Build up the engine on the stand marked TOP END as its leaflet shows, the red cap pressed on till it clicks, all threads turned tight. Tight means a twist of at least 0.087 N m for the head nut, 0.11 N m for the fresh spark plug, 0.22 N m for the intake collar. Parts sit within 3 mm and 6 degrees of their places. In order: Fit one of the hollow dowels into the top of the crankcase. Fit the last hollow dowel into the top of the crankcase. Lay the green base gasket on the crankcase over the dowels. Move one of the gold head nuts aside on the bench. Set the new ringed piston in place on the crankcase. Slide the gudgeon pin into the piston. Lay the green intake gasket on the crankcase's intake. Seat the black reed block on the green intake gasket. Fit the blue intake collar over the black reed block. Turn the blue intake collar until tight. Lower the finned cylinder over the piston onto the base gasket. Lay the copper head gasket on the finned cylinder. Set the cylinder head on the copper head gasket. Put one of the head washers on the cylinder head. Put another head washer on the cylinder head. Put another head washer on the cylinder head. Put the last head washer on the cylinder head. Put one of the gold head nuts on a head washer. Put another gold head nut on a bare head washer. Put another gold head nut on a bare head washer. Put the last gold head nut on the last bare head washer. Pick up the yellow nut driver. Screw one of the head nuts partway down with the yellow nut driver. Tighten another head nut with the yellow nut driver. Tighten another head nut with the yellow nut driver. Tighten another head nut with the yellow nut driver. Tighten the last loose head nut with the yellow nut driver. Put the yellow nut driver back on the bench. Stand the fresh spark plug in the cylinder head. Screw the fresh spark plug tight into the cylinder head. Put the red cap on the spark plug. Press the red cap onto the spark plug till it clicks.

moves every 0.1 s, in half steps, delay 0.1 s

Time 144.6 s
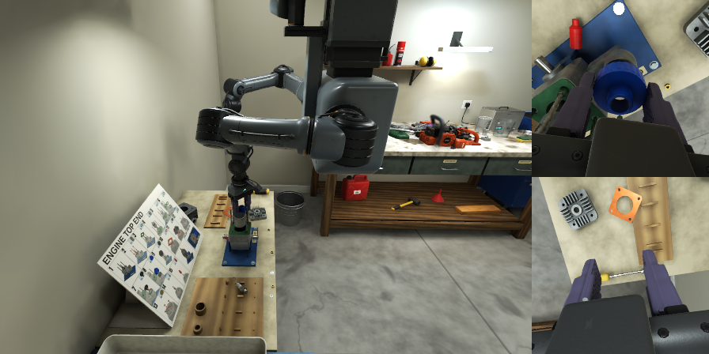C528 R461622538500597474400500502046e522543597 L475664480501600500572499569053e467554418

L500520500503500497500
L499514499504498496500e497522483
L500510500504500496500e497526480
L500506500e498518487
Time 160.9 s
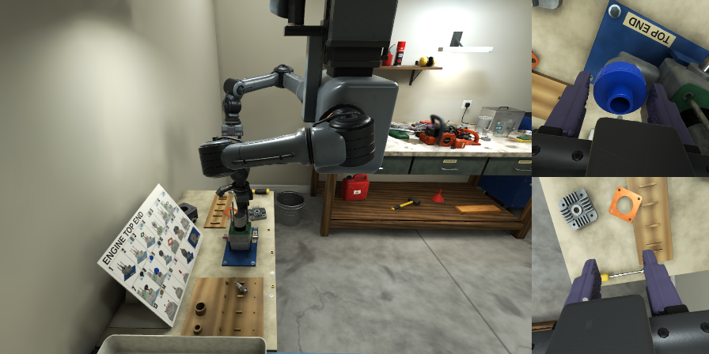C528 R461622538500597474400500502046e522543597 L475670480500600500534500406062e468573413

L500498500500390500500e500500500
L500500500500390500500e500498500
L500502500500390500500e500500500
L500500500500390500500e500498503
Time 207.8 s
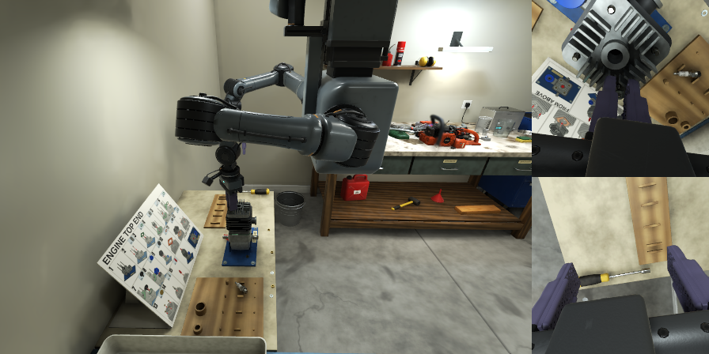C528 R461622538500597474400500502094e522541596 L469640452500600500549500413011e465540385

hold
L500500500500500500500
L500500500500500500506
hold
L500500500
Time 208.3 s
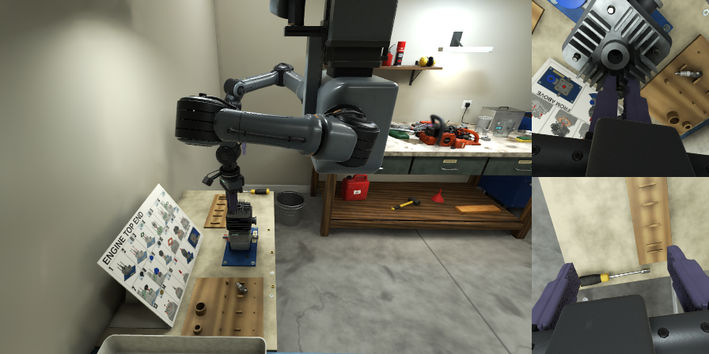C528 R461622538500597474400500502094e522541596 L469640452500600500548501412011e465540385

hold
hold
hold
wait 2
L501486499500498500500
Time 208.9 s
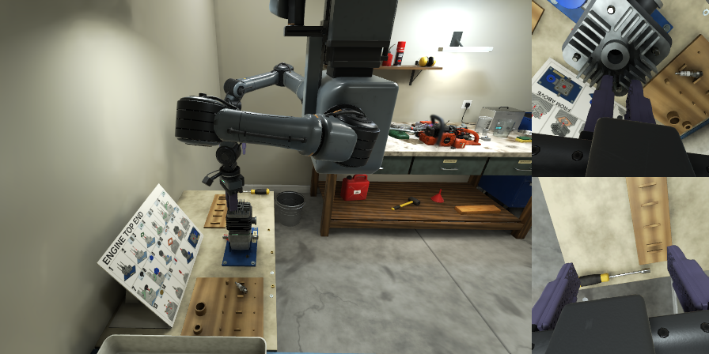C528 R461622538500597474400500502094e522541596 L469640452500600500548501412017e465540385

L507474496500494500507
L525474482500482500500
L547482468500468500500e509474476
L565498455499450499500e509474473
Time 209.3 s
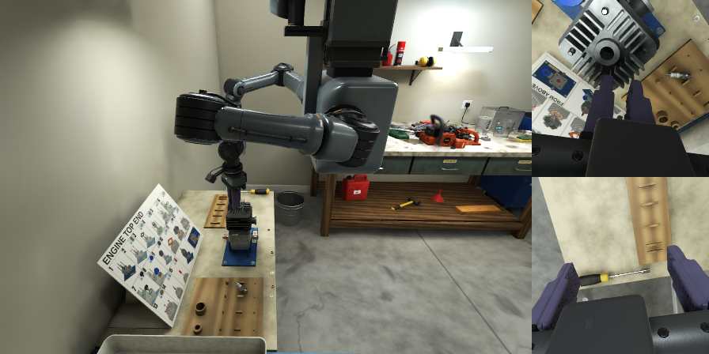C528 R461622538500597474400500502094e522541596 L473635449500600501557501418018e466538382

L577516449500434497500e506500473
L575544450501428499500
L565570457500428500500
L550588468499432499500
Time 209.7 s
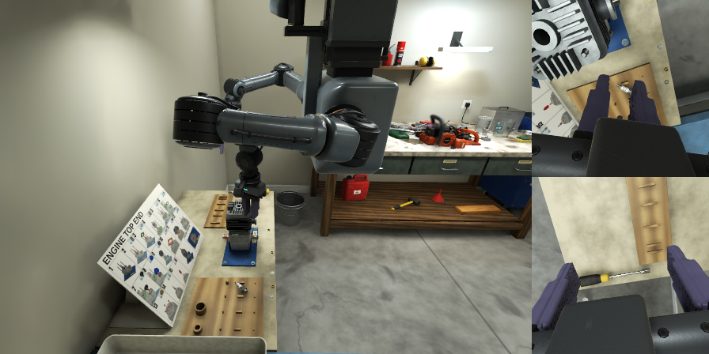C528 R461622538500597474400500502094e522541596 L488641438500600501589500454024e467538376

L538596475500436500500
L532600478500440500500
L532602478500442500500
L531600479500444500500
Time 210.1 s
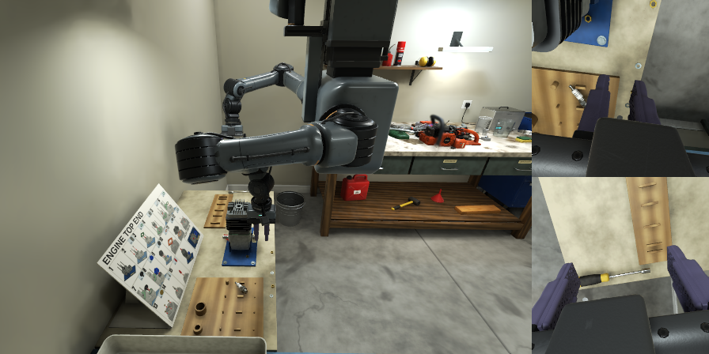C528 R461622538500597474400500502094e522541596 L497663433500600500600500500024e466557375

L531596479500446500500
L526582484500452500500
L522566485500462500500
L514546488500472500500
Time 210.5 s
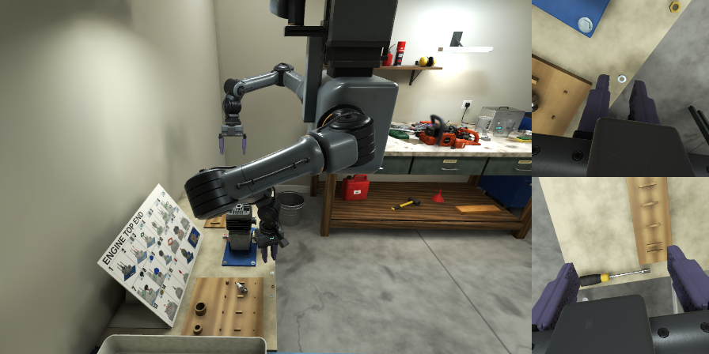C528 R461622538500597474400500502094e522541596 L503682429500600500593500538024e470577372

L510530493500482500500
L504514498
hold
hold
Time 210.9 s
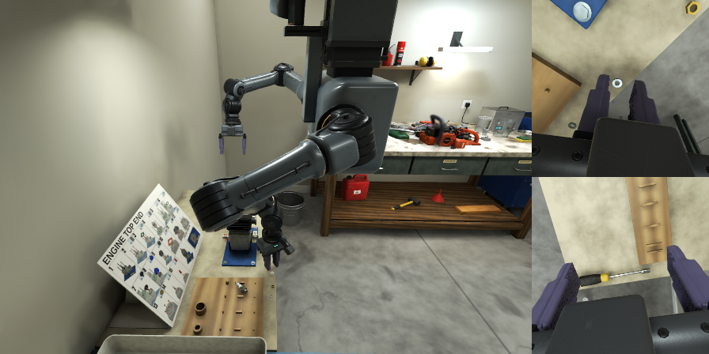C528 R461622538500597474400500502094e522541596 L505688428500600500588500548024e473583370

L499510499
L499520499
L499522499
L499520499e511518488
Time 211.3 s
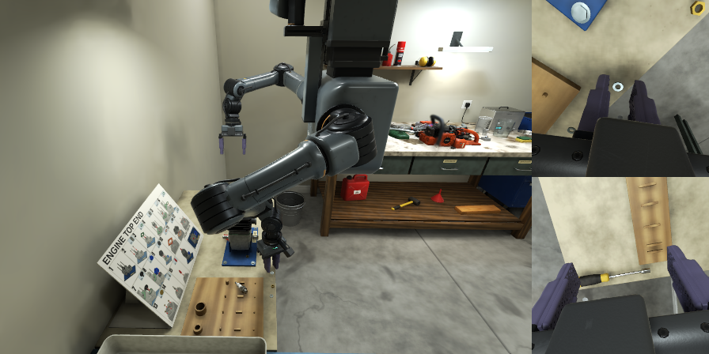C528 R461622538500597474400500502094e522541596 L505691427500600500588500548024e473584370

L500520497e515522484
L501516499500498500500e514520486
L500508500
hold
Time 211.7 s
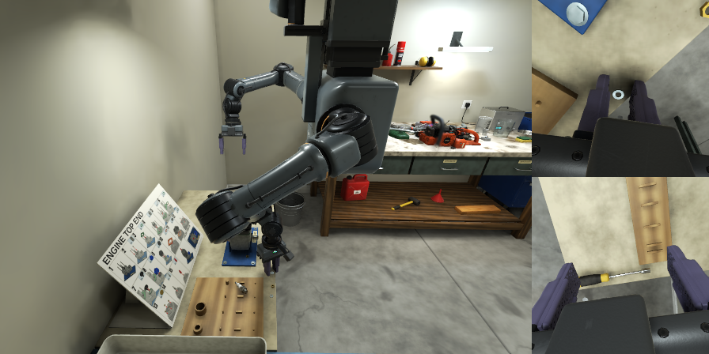C528 R461622538500597474400500502094e522541596 L505695427500600500587500549024e476588368

L500502500500500500485
hold
hold
hold
hold
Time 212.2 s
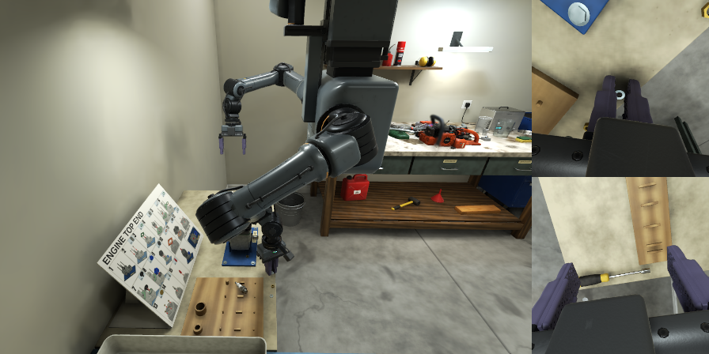C528 R461622538500597474400500502094e522541596 L505695427500600500587500548011e476589367

hold
hold
hold
L500490500
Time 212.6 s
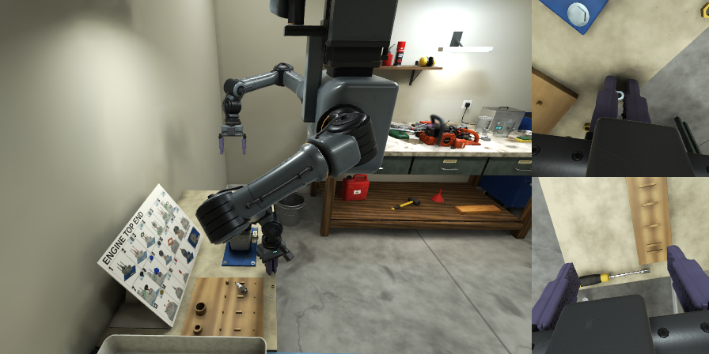C528 R461622538500597474400500502094e522541596 L505695427500600500587500548011e476589367

L499472501
L490452510500502500500
L482436519500506500500
L475420526500508500500e472448520
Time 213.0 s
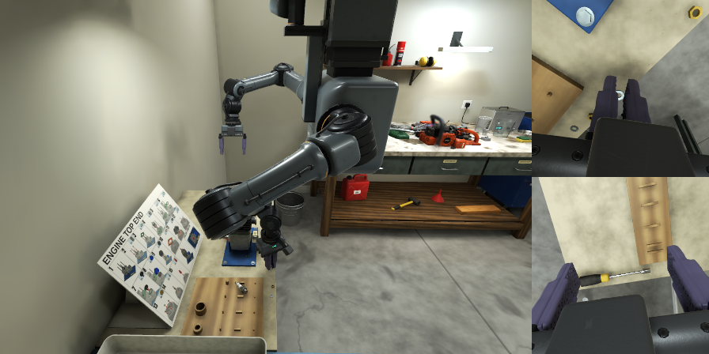C528 R461622538500597474400500502094e522541596 L503687428500600500588500547011e475586367

L472408529500508500500e469436526
L470404532500508500500e470426529
L470404532500508500500e471408536
L470402532500508500500e475394535
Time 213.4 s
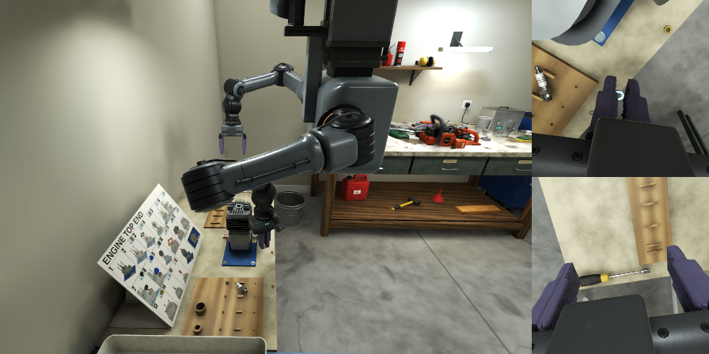C528 R461622538500597474400500502094e522541596 L497667435500600501591500542011e469572372

L470402532500508500500e484388534
L471404530499510499500e495398528
L467406535499510499500e502410521
L459416543500510500500e508408527
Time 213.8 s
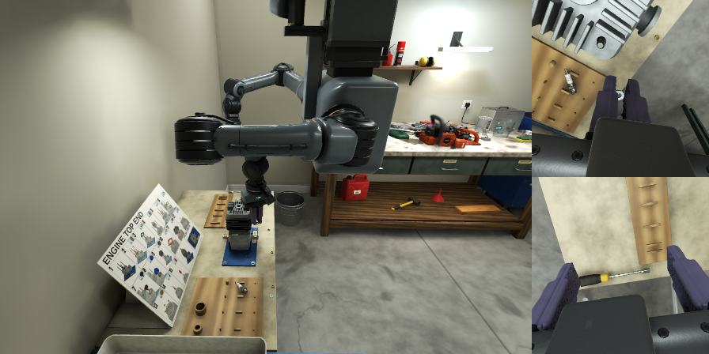C528 R461622538500597474400500502094e522541596 L490645442500600500593500536011e465549379

L446432554500510500500e508422532
L438464565500510500500e502464544
L434492572500508500500e496496554
L438510568500508500500e494510555
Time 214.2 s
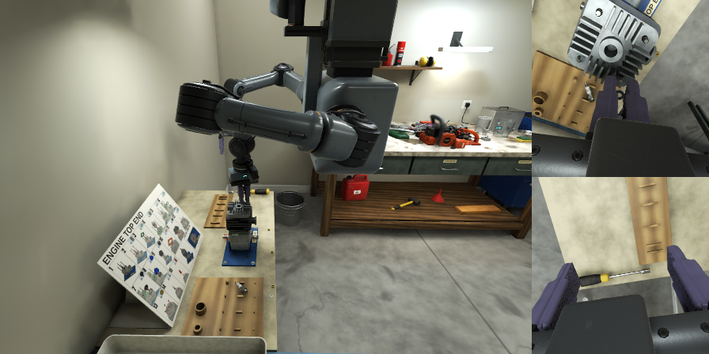C528 R461622538500597474400500502094e522541596 L478633454500600500596500529011e466534387

L446516556500506500500e497510550
L460514539500504500500
L475508526
L489504512501502501500
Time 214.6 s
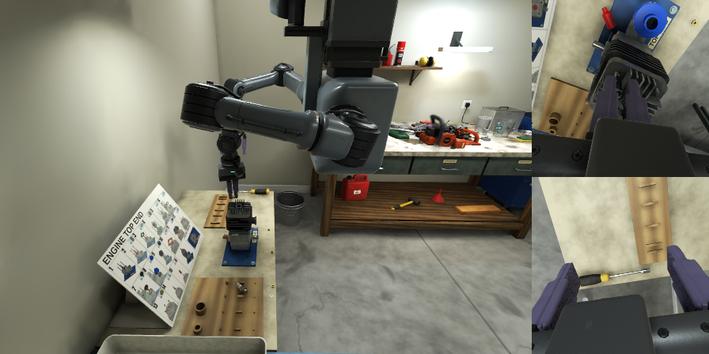C528 R461622538500597474400500502094e522541596 L468636465501600500597499525011e465536398

L497502503
hold
hold
L500506500
L500514500
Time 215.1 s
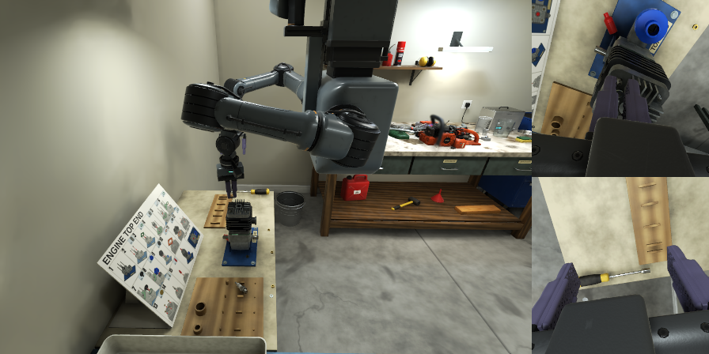C528 R461622538500597474400500502094e522541596 L467636466500600500597500524011e465536399

L500516500
L499514501
L499508501
hold
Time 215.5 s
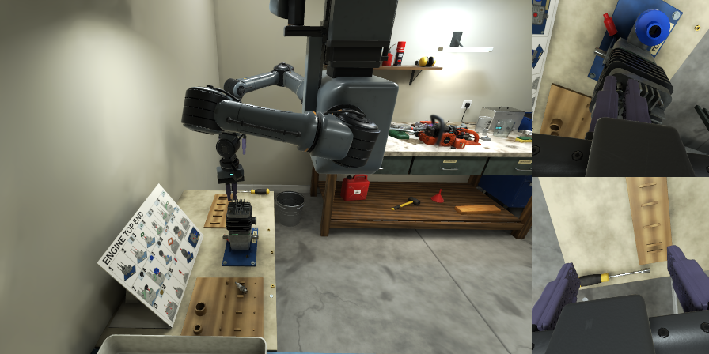C528 R461622538500597474400500502094e522541596 L467639466500600500597500524011e465538400

hold
L501500501
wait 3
L500500500500500500506
hold
hold
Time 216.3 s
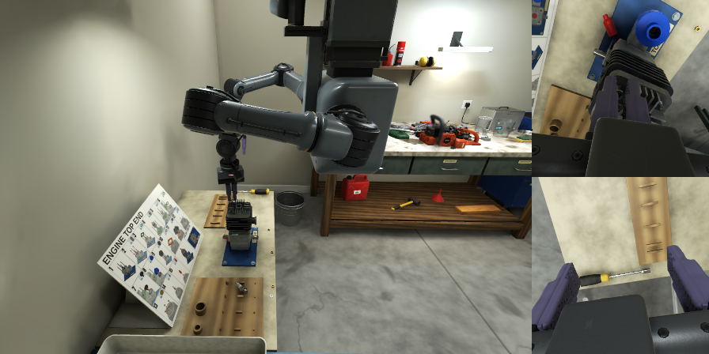C528 R461622538500597474400500502094e522541596 L467640467500600500597500524011e465539400

hold
hold
hold
L500488497
L497476492500498500507
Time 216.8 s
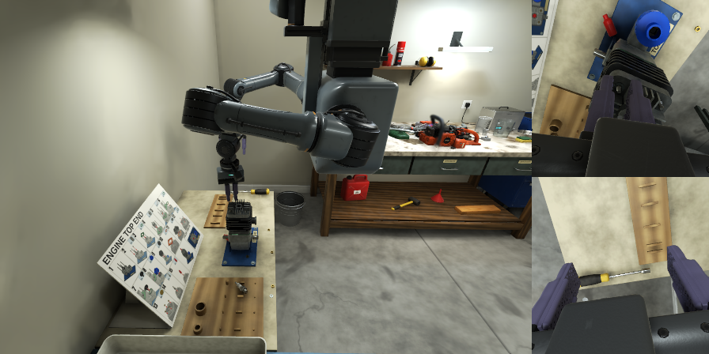C528 R461622538500597474400500502094e522541596 L467639467500600500597500524017e465539400

L487480468
L477492440500498500500
L470498416500496500500e505488422
L465500406500494500500e511486416
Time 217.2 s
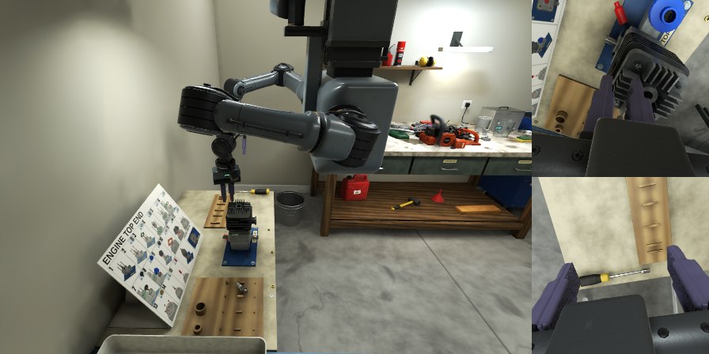C528 R461622538500597474400500502094e522541596 L463636457500600501597500526024e465536392

L464500402
L464500402500496500500
L462500400500494500500
L462500400499494499500
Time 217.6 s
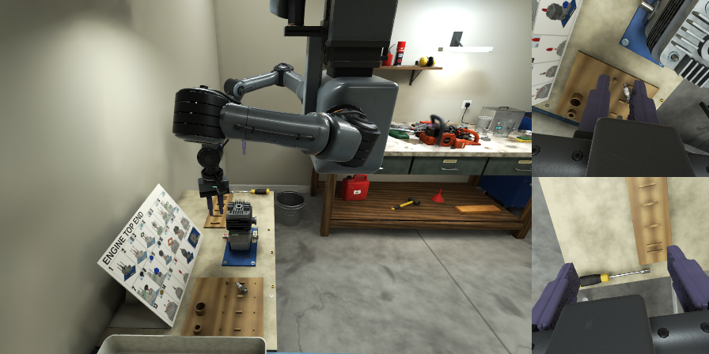C528 R461622538500597474400500502094e522541596 L456636436500600501596500529024e469534373

L462500400499496499500e531492427
L462500400499496501500
L462500400499494501500
L464502402500494500500
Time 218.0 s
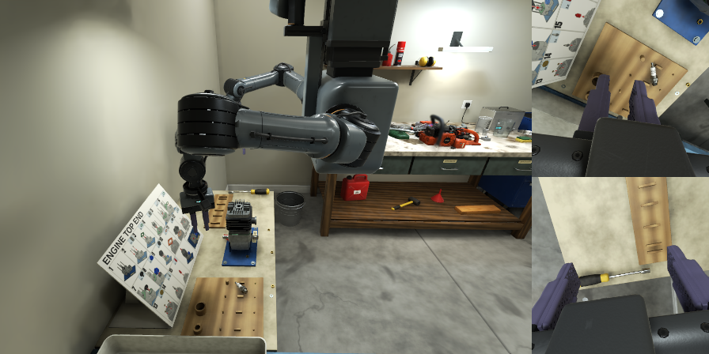C528 R461622538500597474400500502094e522541596 L447636414500600500594500533024e475534356

L464500402500494500500e536502445
L462500400e534500453
L461504402500496500500e530504460
L462514403500494500500
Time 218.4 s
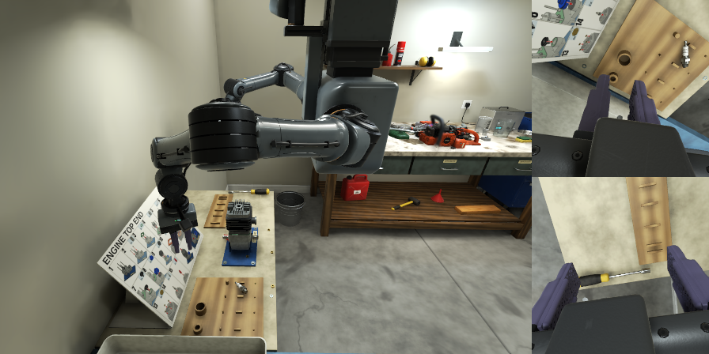C528 R461622538500597474400500502094e522541596 L439636392500600501593500536024e483535343

L465530409499494501500e518532470
L470550416497494500500e509542479
L477570434500492500500
L481586454500492500500e493556499
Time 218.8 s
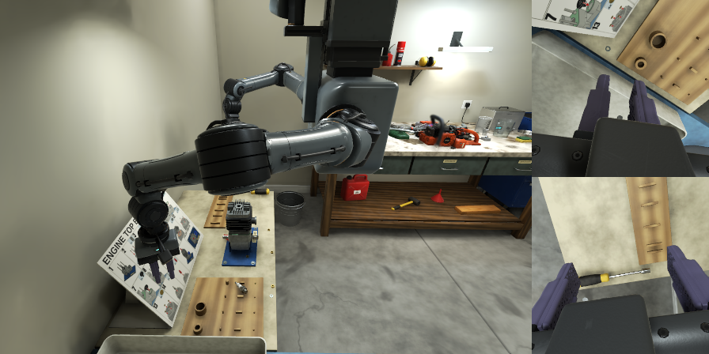C528 R461622538500597474400500502094e522541596 L432645372500600500591500541024e487541337

L489598473499494501500e489564503
L494604489499494501500e482562513
L497606497e484556523
L500604500500496500500e484556526
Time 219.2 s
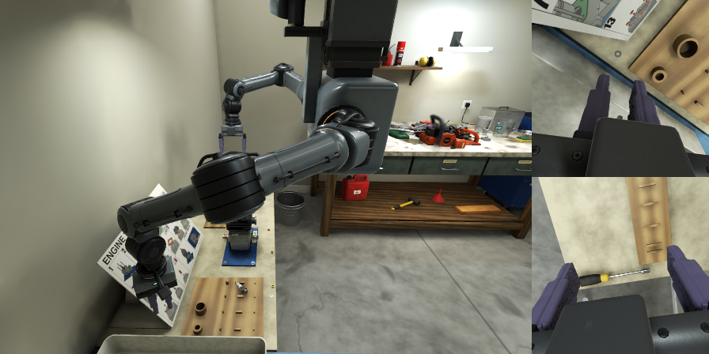C528 R461622538500597474400500502094e522541596 L430666367501600500589500545024e485553338

L500590503501494501500
L500576503
L500554503499498501500
L500534500499498501500
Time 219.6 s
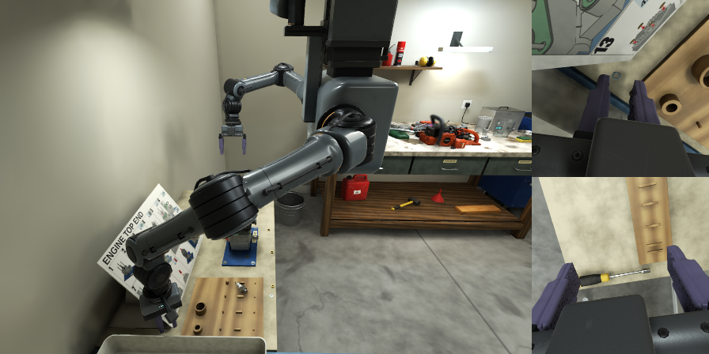C528 R461622538500597474400500502094e521541596 L430685367500600500588499548024e481565344

L500516500
hold
hold
L499510499
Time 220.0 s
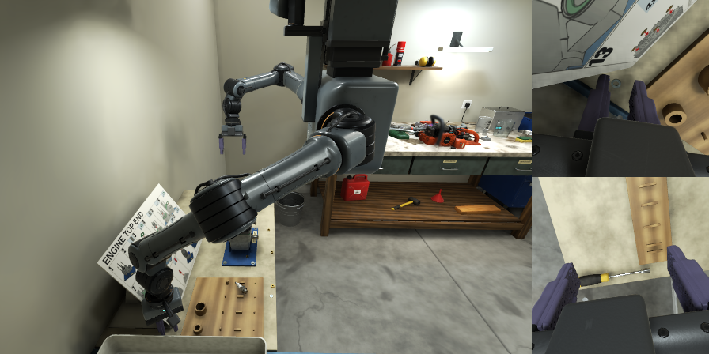C528 R461622538500597474400500502094e522541596 L430688367500600500587500548024e481568345

L498520496
L500522497
L497520497
L499520499
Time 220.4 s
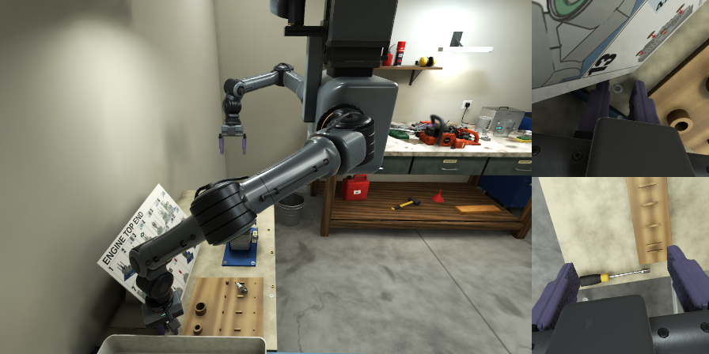C528 R461622538500597474400500502094e522541596 L430692366500600500587500548024e480571347

L500516500
L500508500
hold
L500504500500500500486
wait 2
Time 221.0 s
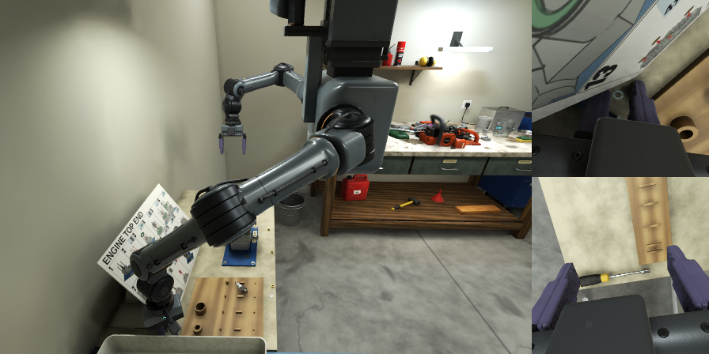C528 R461622538500597474400500502094e522541596 L430695366500600500588500548023e480573348

hold
hold
L503504500500500500497
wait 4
L503490500
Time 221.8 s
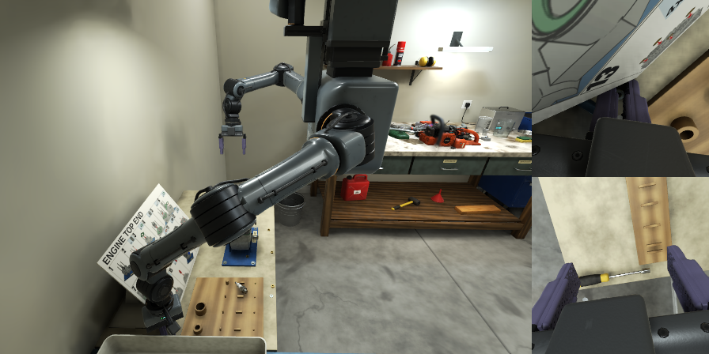C528 R461622538500597474400500502094e522541596 L429695366500600500588500548011e480573348

L504476501500502500500
L517462508500510500500e507464479
L536454518500520500500e516464466
L551442524500530500500e533464451
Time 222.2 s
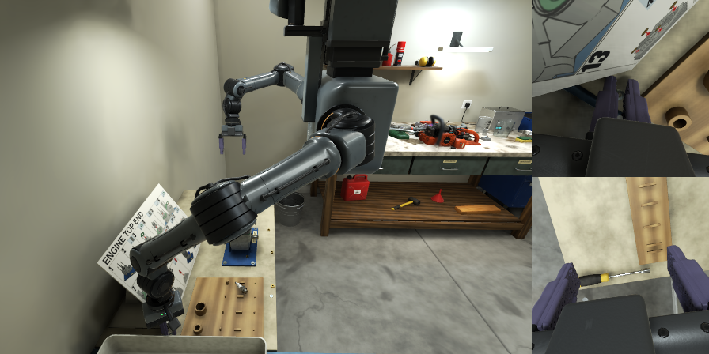C528 R461622538500597474400500502094e522541596 L431690367500600500589500545011e481569345

L561432528500536500500
L564428531500538500500
L566430532501540499500
L569428532501540499500e525452471
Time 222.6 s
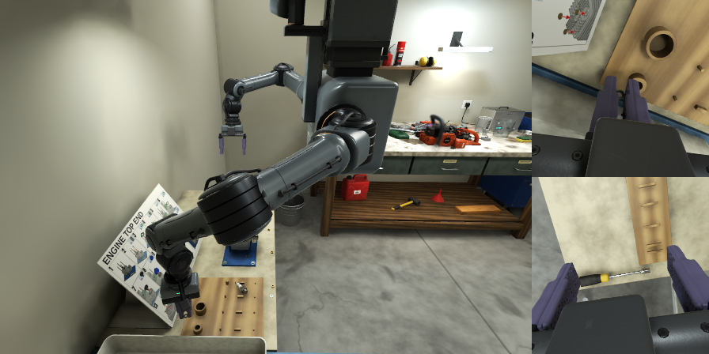C528 R461622538500597474400500502094e522541596 L444676373499600500598501522011e488560335

Re501500501 L569428532500540500500e524450478
L567428534499540499500
L567430534500540497500
L565432540501540499500
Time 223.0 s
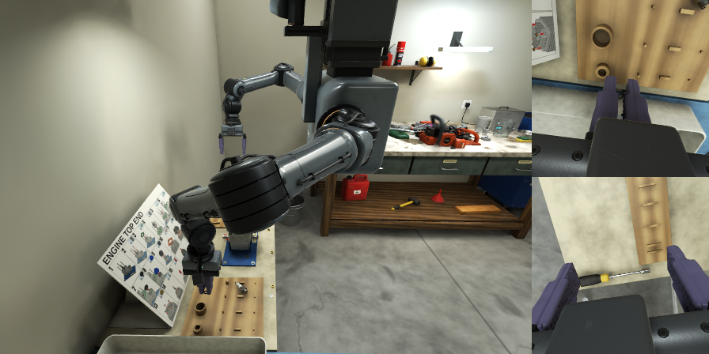C528 R461622538500597474400500502094e522541596 L459660381499600500600501491011e494550329

L563434547501542499500
L558440561499546499500
L551446571499548499500e464462535
L544456581501548499500e450462555
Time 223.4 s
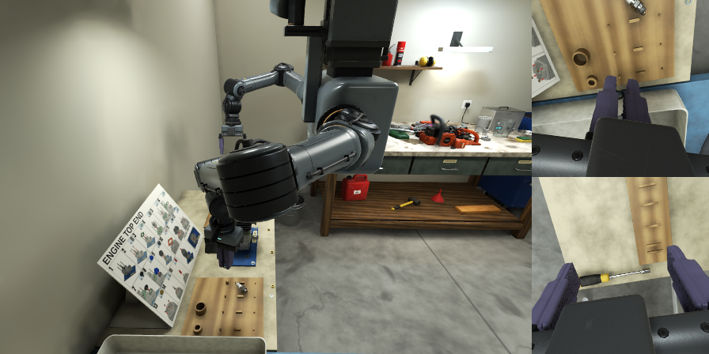C528 R461622538500597474400500502094e522541596 L472645391499600500591501459011e495544329

L536466590501546499500
L526478600500544500500
L519486601500544500500
L512492603501542499500e439484610
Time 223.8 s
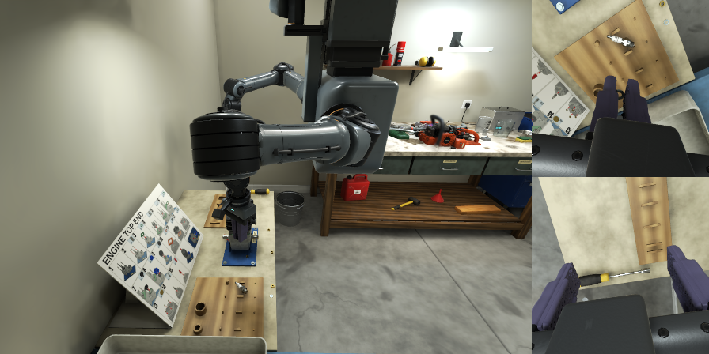C528 R461622538500597474400500502094e521540596 L480637410499600500571501430011e482537344

L507498603501540499500
L504500603500538500500
L505500599500536500500
L503498589500534500500
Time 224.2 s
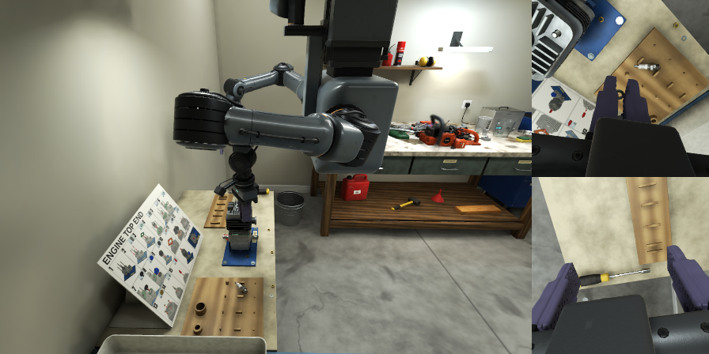C528 R461622538500597474400500502094e521540596 L482636433500600500546500411010e470535369

L503500572501528499500
L503500549501518499500
L501500531501512501500
L500500514
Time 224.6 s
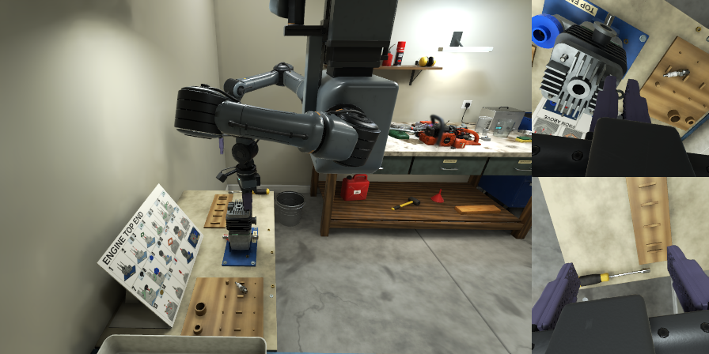C528 R461622538500597474400500502094e521540596 L483636449500600500527500404010e466535385

hold
hold
L500506500e500498500
L499514501e500502508
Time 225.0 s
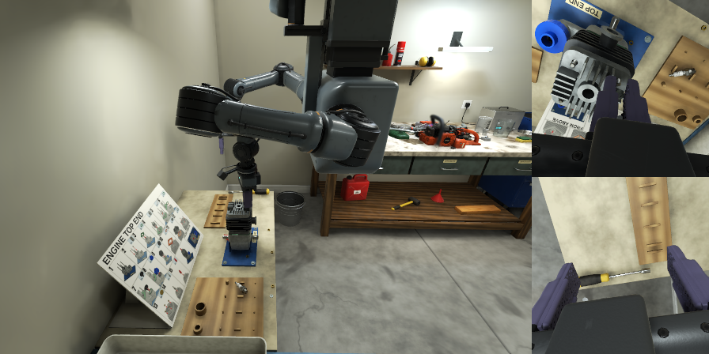C528 R461622538500597474400500502094e522540596 L483636451500600500524500403010e466536387

L497516500
L499514499
hold
hold
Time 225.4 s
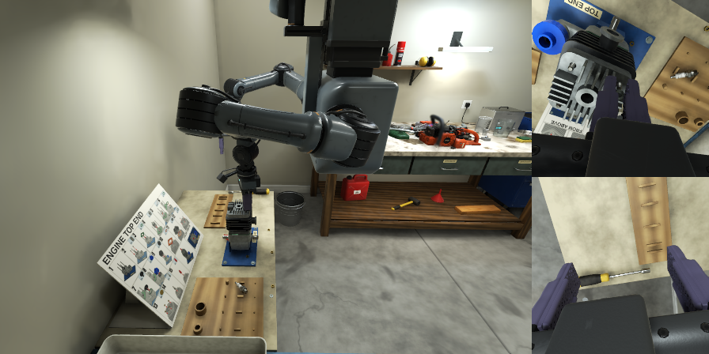C528 R461622538500597474400500502094e522541596 L483639451500600500524500403010e465537388

hold
L501500501
hold
hold
hold
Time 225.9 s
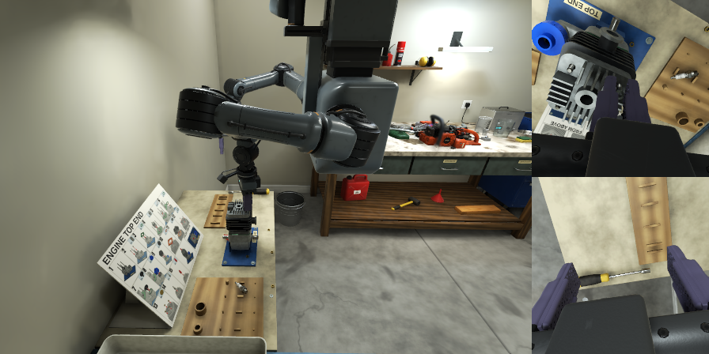C528 R461622538500597474400500502094e522541596 L483640451500600500524500403010e465537388

L500500500499500499507
hold
hold
hold
hold
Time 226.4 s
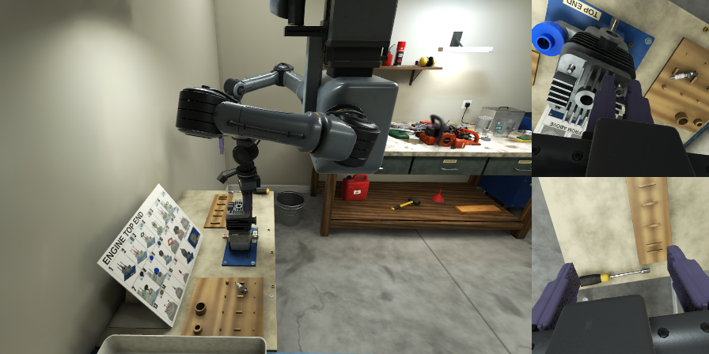C528 R461622538500597474400500502094e522541596 L483640451500600500524500403018e465537388

hold
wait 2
L500486497
L497474492503496500513
L489476468503484500500
